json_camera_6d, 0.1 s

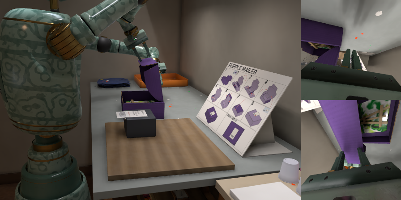R -29 -218 1350, 43 78 45, -88 47 4, 40. L 54 -95 1520, 23 86 -45, 97 -16 20, 6. Base. Camera 1237, 1 -97 -26
{"right": {"position": [-0.029, -0.218, 1.350], "rotation": [0.186, 0.416, -0.890, -0.881, 0.471, 0.036], "gripper": 0.040}, "left": {"position": [0.054, -0.095, 1.520], "rotation": [-0.102, 0.479, 0.872, 0.967, -0.156, 0.199], "gripper": 0.006}, "base": [0.000, 0.000, 0.000]}

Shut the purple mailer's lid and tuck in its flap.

{"right": {"position": [-0.042, -0.197, 1.356], "rotation": [0.156, 0.421, -0.894, -0.869, 0.489, 0.079], "gripper": 0.053}, "left": {"position": [0.057, -0.050, 1.506], "rotation": [-0.107, 0.443, 0.890, 0.970, -0.149, 0.191], "gripper": 0.000}, "base": [0.000, 0.000, 0.000]}
